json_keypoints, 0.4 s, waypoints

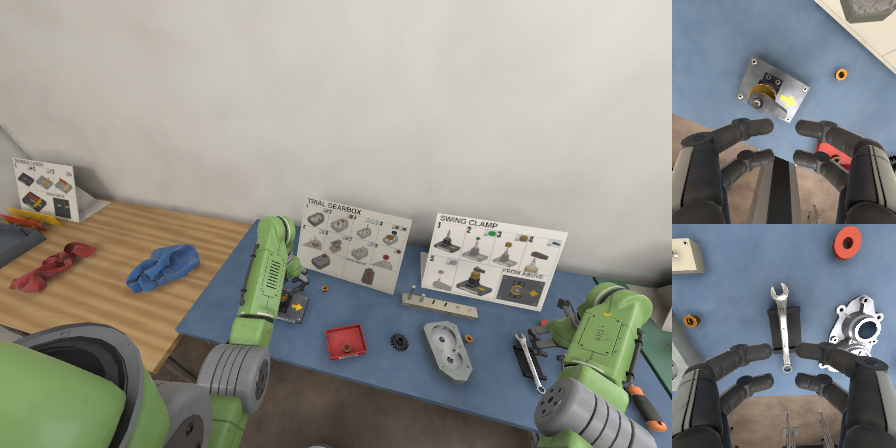R 511 -496 108, 0 -1 -100, 0 -100 1, 22, tips 18 -19 130, 18 19 131, -18 19 131, -18 -19 131. L 495 270 159, 0 0 -100, 44 -90 0, 20, tips 18 18 130, 18 -18 131, -18 -18 130, -18 18 130. Base. Camera 114 20 829, 72 18 -67, 24 -97 0
{"right": {"points": [510.3, -494.7, 228.5, 510.7, -474.6, 108.3, 510.8, -516.4, 108.6], "thumb": [18.3, -18.6, 130.3], "index": [18.4, 19.2, 130.7], "middle": [-18.4, 19.3, 130.7], "ring": [-18.4, -19.2, 130.7]}, "left": {"points": [494.9, 269.4, 279.4, 504.0, 251.3, 159.4, 486.1, 287.7, 159.4], "thumb": [18.0, 18.3, 130.3], "index": [18.4, -18.2, 130.6], "middle": [-18.4, -17.7, 130.2], "ring": [-18.4, 17.8, 130.2]}, "base": [0.0, 0.0, 0.000]}

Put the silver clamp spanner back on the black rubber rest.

{"right": {"points": [511.2, -495.3, 230.9, 510.8, -474.9, 110.8, 510.8, -516.3, 110.9], "thumb": [18.3, -18.2, 129.8], "index": [18.4, 19.6, 130.6], "middle": [-18.4, 19.8, 130.5], "ring": [-18.4, -19.0, 130.1]}, "left": {"points": [451.0, 356.9, 291.3, 462.7, 340.6, 171.3, 439.7, 373.7, 171.3], "index": [18.4, -18.0, 130.6], "middle": [-18.4, -17.9, 130.3], "ring": [-18.4, 17.3, 129.7]}, "base": [0.0, -0.2, 0.000]}
